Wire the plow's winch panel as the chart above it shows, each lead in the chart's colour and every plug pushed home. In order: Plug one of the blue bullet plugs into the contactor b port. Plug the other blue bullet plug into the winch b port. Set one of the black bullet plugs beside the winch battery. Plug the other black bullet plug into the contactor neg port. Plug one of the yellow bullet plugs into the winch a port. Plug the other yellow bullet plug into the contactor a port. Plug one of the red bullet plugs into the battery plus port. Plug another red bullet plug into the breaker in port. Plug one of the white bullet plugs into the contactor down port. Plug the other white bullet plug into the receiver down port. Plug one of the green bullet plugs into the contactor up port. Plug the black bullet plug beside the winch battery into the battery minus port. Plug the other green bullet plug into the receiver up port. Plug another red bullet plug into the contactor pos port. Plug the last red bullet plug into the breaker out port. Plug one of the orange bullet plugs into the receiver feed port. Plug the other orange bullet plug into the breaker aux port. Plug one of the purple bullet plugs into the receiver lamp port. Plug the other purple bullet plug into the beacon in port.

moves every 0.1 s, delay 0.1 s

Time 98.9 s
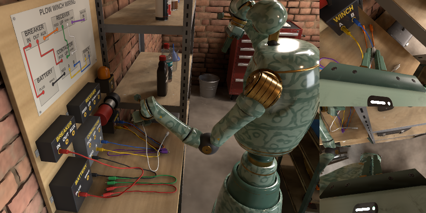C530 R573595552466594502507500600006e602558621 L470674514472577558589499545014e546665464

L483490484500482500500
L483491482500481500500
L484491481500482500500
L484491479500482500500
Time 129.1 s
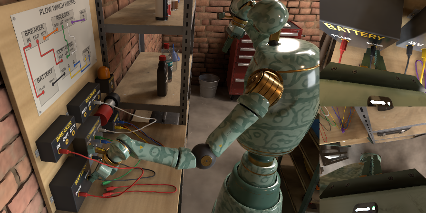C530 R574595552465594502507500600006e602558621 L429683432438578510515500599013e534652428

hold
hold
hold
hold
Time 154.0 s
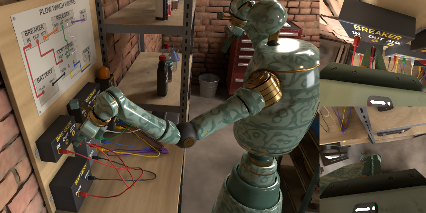C530 R573595552466594502507500600006e602558621 L425633424437577510515500599013e517632432

L492500501
L491499501
L492499501
L493499501
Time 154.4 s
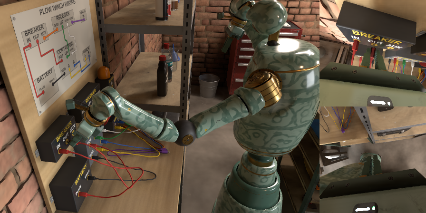C530 R573595552466594502507500600006e602558621 L421633424437577510515500599013e516629432

L493499501
L491499501
L490500501
L493500501
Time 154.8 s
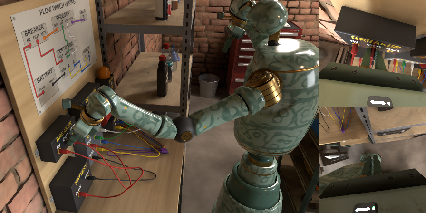C530 R574595552465594502507500600006e602558621 L419633424438578510515500599014e515626433

hold
hold
hold
hold
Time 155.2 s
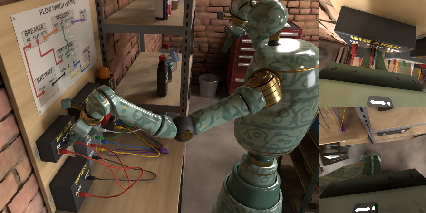C530 R574595552465594502507500600006e602558621 L419633424438578510515500599013e515626433

hold
hold
hold
L497500500
L501500500
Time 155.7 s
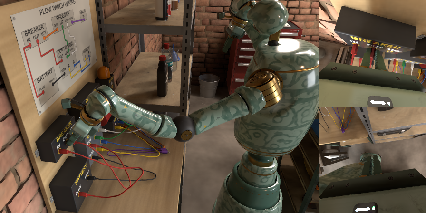C530 R574595552465594502507500600006e602558621 L419633424438578510515500599013e515626433

L501500500
L501499500500500501510
hold
hold
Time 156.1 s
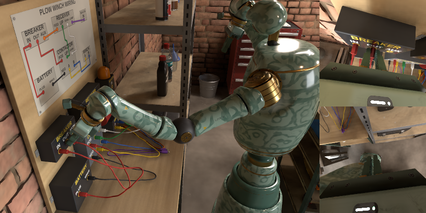C530 R573595552466594502507500600006e602558621 L419633424436577510515500599023e515627433

hold
L502499500500500500490
L511492499500500499500
L520485499
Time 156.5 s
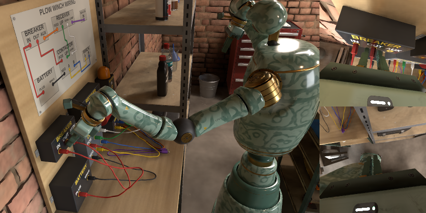C530 R573595552466594502507500600006e602558621 L421632424437577510515500599015e515628433

L526481503500500499500
L530481511
L531484525500501499500
L531487537
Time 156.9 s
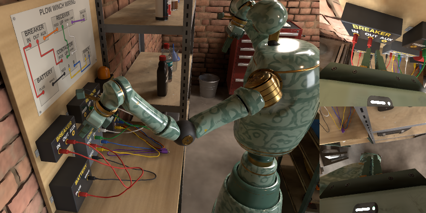C530 R573595552466594502507500600006e602558621 L434624430437577510516500599013e516633438

L529490544500501499500
L527491548
L522493550500502500500
L518496553
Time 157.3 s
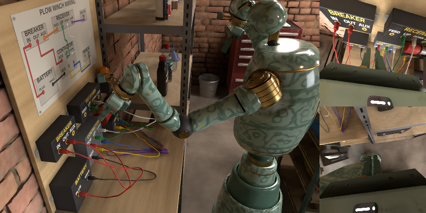C530 R573595552466594502507500600006e602558621 L445621450437577511517500598013e518638458

L514498554500501499500
L511499554500501499500
L510499555500502500500
L510499555e510503524
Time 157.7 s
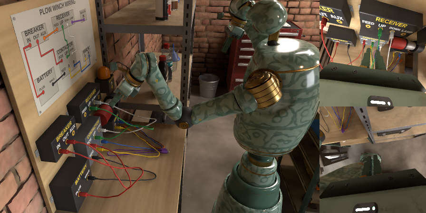C530 R573595552466594502507500600006e602558621 L451620477438577512519500598013e522639474

L510500554501502500500e510502520
L510500554e510501520
L510500554500502500500e509499519
L510501553e508499517
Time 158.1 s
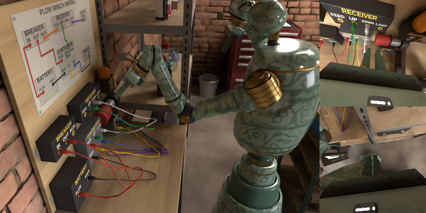C530 R573595552466594502507500600006e602558621 L455620498438577514521500598013e526639483

L511507552500502500500e508502513
L511516548501503501500
L512530537501506501500
L512542525501510500500
